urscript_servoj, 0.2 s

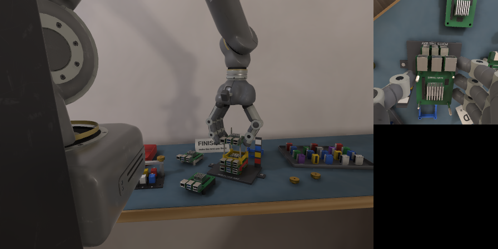R joints 39 26 -3 115 -8 48 -116, 428 -306 120, 1 4 -100, 51 86 4, 60, tips 0 -43 176, 30 40 178, 0 40 178, -30 40 178. Torso joints 759. Base. Camera -194 -197 310, 97 5 -23, 5 -100 -4
servoj([0.6730, 0.4491, -0.0463, 1.9998, -0.1360, 0.8353, -2.0319])
rq_move(155)
set_thumb([0.000, -0.043, 0.176])
set_index([0.030, 0.040, 0.178])
set_middle([0.000, 0.040, 0.178])
set_ring([-0.030, 0.040, 0.178])
set_torso([0.759])
set_base([0.000, 0.000, 0.0000])

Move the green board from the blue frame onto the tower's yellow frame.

servoj([0.6675, 0.4942, -0.0527, 2.0089, -0.1043, 0.7707, -2.0261])
rq_move(179)
set_thumb([0.000, -0.036, 0.174])
set_index([0.030, 0.037, 0.177])
set_middle([0.000, 0.036, 0.177])
set_ring([-0.030, 0.036, 0.178])
